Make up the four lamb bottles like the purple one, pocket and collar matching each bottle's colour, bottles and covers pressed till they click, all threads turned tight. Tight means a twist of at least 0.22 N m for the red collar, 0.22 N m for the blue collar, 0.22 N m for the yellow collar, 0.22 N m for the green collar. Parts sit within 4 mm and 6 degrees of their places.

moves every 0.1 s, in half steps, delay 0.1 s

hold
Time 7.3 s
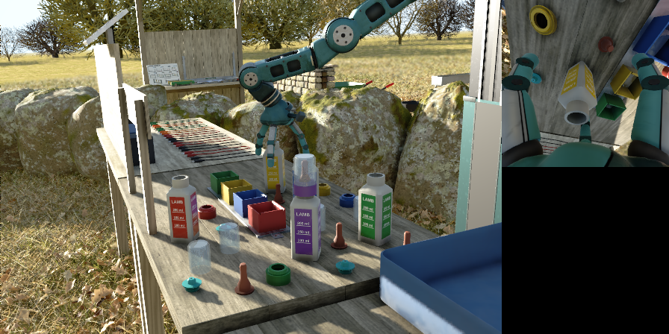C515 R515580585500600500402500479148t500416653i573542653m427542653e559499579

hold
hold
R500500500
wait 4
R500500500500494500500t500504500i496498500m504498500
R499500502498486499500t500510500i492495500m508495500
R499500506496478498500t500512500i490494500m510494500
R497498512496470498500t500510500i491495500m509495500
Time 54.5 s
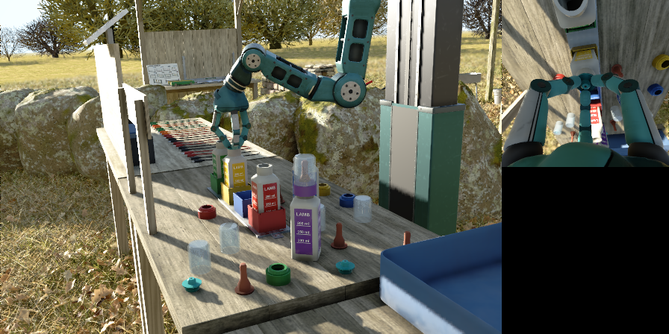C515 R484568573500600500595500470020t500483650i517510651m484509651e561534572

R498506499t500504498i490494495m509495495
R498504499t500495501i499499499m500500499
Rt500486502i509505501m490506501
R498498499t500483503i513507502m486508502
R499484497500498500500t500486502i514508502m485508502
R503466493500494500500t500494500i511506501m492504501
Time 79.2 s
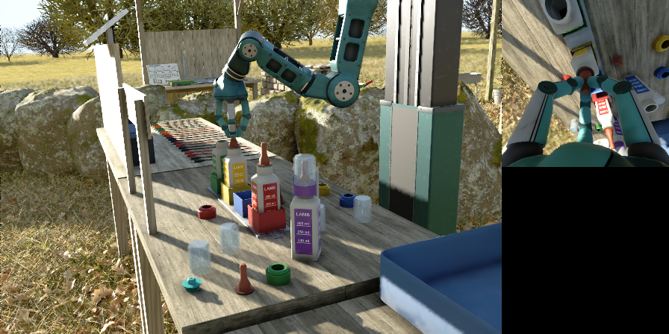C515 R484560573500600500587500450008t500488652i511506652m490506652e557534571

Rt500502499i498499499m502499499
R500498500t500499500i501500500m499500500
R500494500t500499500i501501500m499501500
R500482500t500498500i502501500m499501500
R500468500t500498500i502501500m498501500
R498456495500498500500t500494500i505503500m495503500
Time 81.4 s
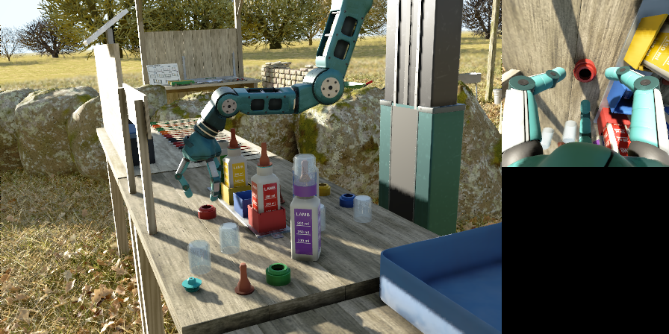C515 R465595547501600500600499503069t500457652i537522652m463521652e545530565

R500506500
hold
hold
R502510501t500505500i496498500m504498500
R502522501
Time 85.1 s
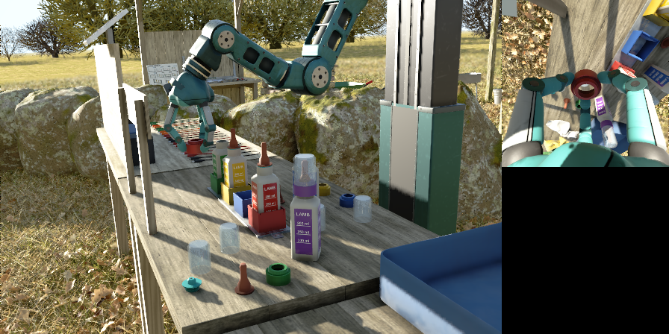C515 R465553512500600501597500522041t500472652i526515652m475514652e534522548

R499476502e499474502
R500488500
hold
hold
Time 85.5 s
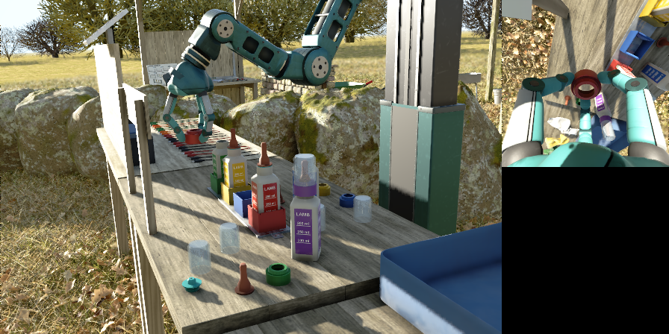C515 R465548512500600500597500522041t500472652i526515652m475514652e534516548

hold
Ri478486488m522486489
B499500500
B492500500
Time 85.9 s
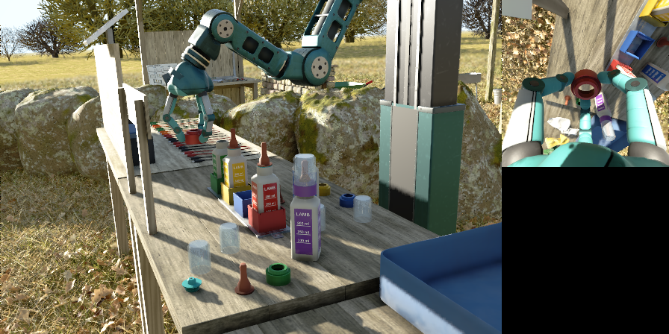C515 R465548512500600500597500522041t500472652i526515652m475514652e534517548

B480500500
B465500501
B453500501
B445500501
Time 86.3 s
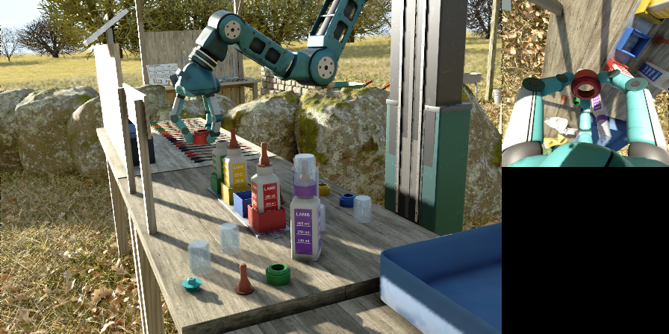C515 R471549514501600501597499523041t500472652i526515652m475514652e541516551

B442500501
B443500501
B447500501
B456500501
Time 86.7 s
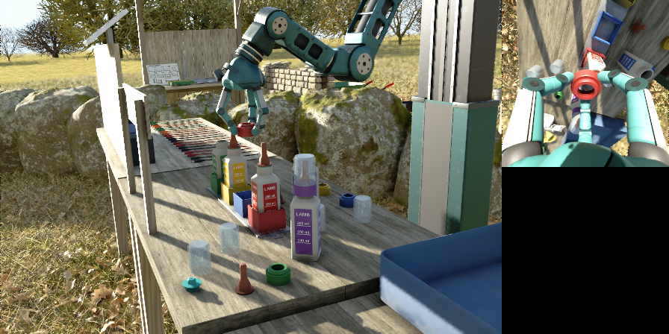C515 R497548524500600500597500523041t500472652i526515652m475514652e565517560

B467500500
B481500500
hold
hold
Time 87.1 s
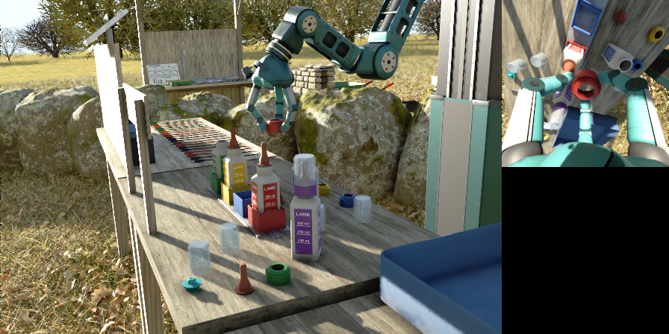C515 R512548529500600500597500523041t500472652i526515652m475514652e579517565

Ri478486489m522486489
Ri478486489m522486489
Ri478486488m522486489
Ri478486488m522486489
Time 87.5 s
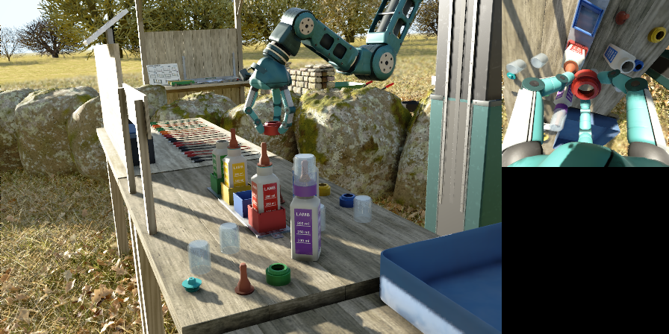C515 R510549528500600501597499523041t500472652i526515652m475514652e579517565

Ri478486488m522486489
Ri478486489m522486489
Ri478486489m522486489
Ri478486489m522486489
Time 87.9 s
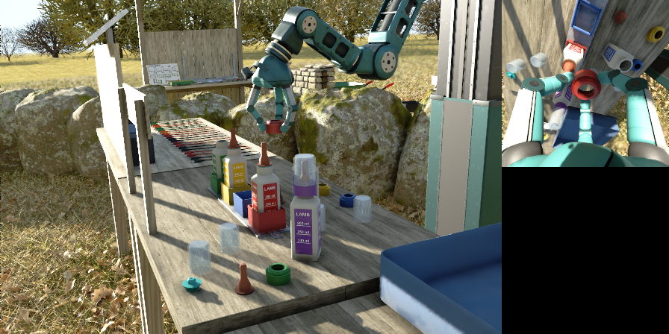C515 R511548529500600500597500523041t500472652i526515651m475514652e579517565

R499498497i478486488m522486489
R492496492500498500500i478486488m522486489
R483496484500496500500i478486489m522486489
R474496474500496500500i478486489m522486489
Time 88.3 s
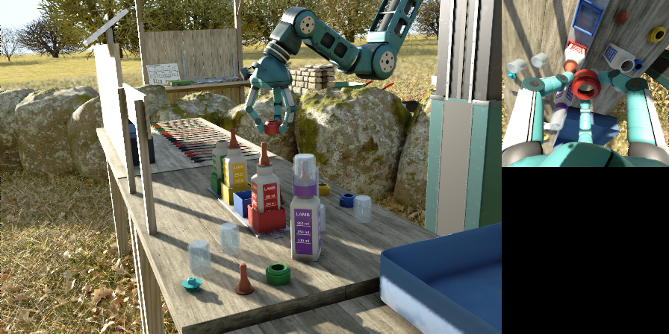C515 R510548528500600501597500524041t500472652i526515651m475514652e578516565

R472500470500496500500i478486489m522485489
R477508479500496500500i478486488m522485489
R488510488499496502500i478486488m522485489
R495506496i478486489m521485489
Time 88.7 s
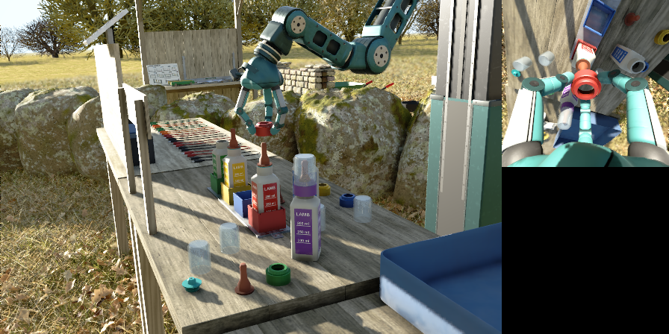C515 R504549523501600501596499527041t500472652i526515651m475514652e573512561

R500500500i478486489m521485489
Ri478486489m521485489
R500500500i478486488m521485489
R501506498i478486488m521485489
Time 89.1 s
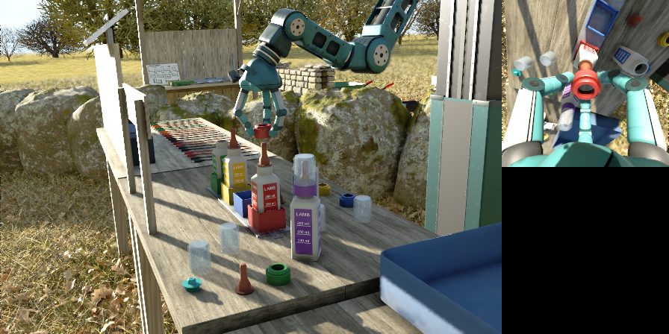C515 R504549522500600500596500528041t500472652i526515651m475514652e573512561

R501520498i478486488m521485489
R500534500i478486489m521485489
R500546500i478486489m521485489
R500556500i478486489m521485489
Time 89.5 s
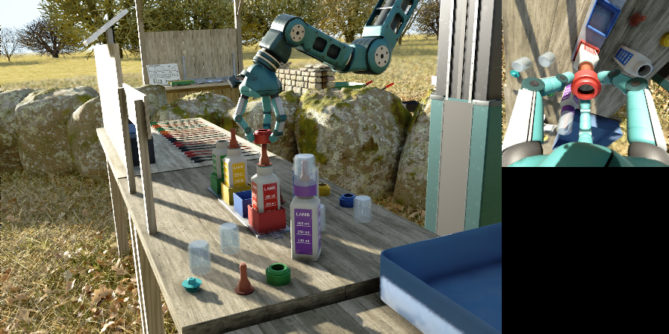C515 R504553522500600500596500527041t500472652i526515651m475514652e574512561

R500556500i478486489m521485489
R500548500i478485489m521485489
R500536500i478485488m521485489
R500524500i478485488m521485489
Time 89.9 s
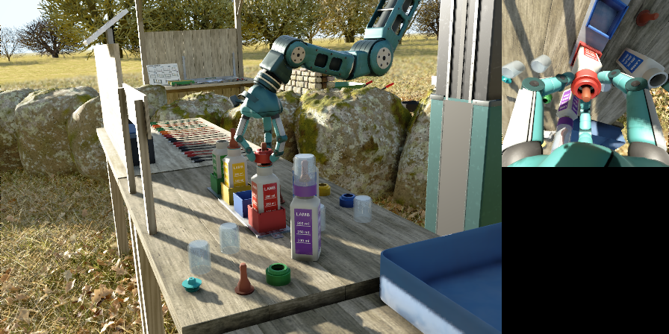C515 R504565522500600501596500527041t500472652i526515651m475514652e576514562

R502512501i478485489m521485489
R502506501500518500500i478485488m521485489
R503506499501560498500i478485488m521485489
R503506499501596498500i478485489m521485489
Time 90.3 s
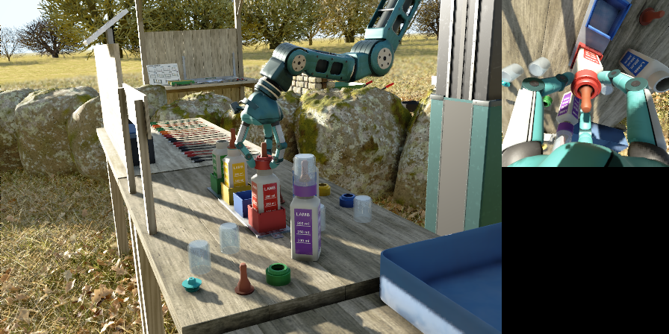C515 R503568522500600500597500522041t500472652i526515651m475514652e576514562

R501506498500610500500i479485489m521485489
R501504498500608500500i479485489m521485489
R503504497502600501500i478485489m521485489
R502504496503592499500i479485489m521485489
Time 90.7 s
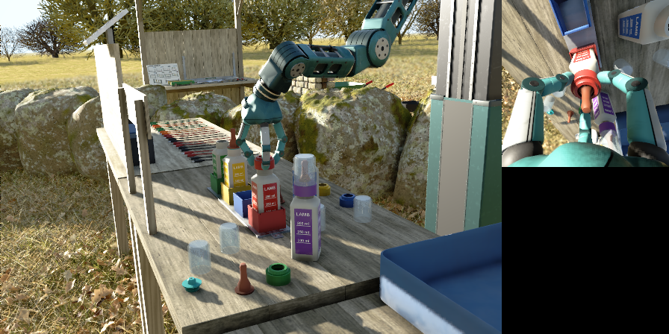C515 R503568522500600500586500449041t500472652i526515651m475514652e570506554

R501504498501560498500i479485489m521485489
Ri479485489m520485490
Ri479485489m520485490
Ri479485489m520485490
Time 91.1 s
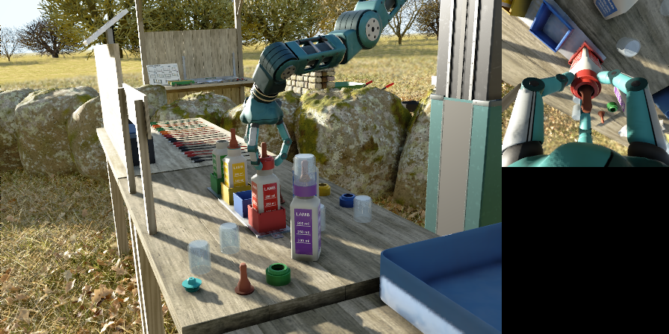C515 R503568522500600500556500417041t500472652i526515651m475514652e564496547

Rt500515494i483488492m517488492
R502504496500502500500t500506498i493495498m507495498
R502504496500506500500t500499500i500500501m499500500
Rt500499500i501500500
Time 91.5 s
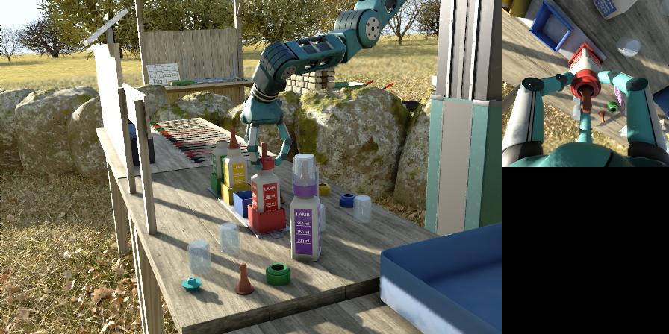C515 R503568522500600501555501417042t500471652i526515651m475514652e564496547

R501504498499502497500t500499500i501501500m498501500
R500502500492488492500t500499500i502501500m498501500
R499498502485466489500t500495500i505503500m495503500
R499498502483436484500t500494500
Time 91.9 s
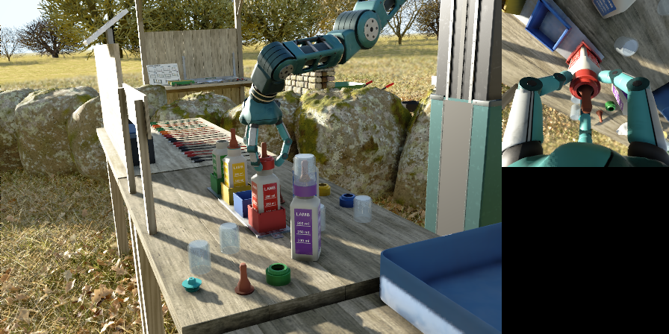C515 R504569522502600498557497418047t500468652i528516652m473516652e563496548

R499496502486410481500i503502500m496502500
R497496503489398480500t500498500
R496498500492394479500
R496500498496394485500
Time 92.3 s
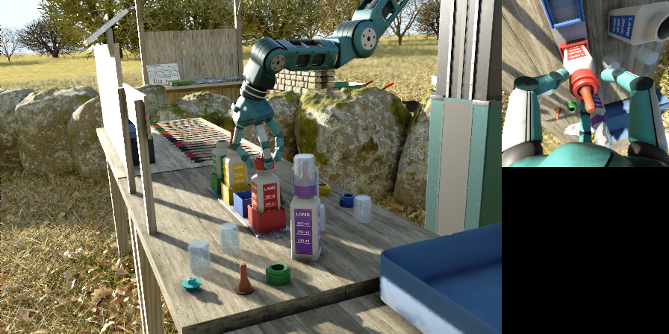C515 R504568522522597496594478476057t500462652i532518652m468518652e564501555

R497500497498398495500
R501500498499436502500
R502498501499476502500
hold
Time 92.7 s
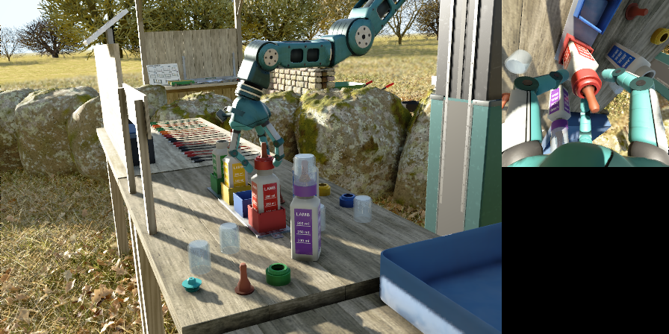C515 R503568522524597509591474533058t500462652i532518652m468518652e562500556

hold
R497500501500500500500t500502500i499500500m501499500
R499500502500498500500t500508500i494497500m506497500
R500500500500496500500t500506500i496498500m503498500
